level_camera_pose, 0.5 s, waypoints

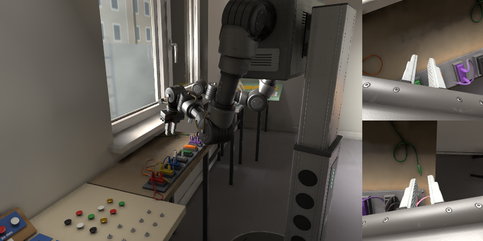R 46 395 1404, -24 94 23, 17 -19 97, 22. L -63 389 1170, -17 95 26, 82 -1 57, 22. Base. Camera 1235, -1 27 96, 100 2 0
R511599601476594523517481597022 L484597542483595526582499557022 B500500500

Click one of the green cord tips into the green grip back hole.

R505619604512599499513500599022
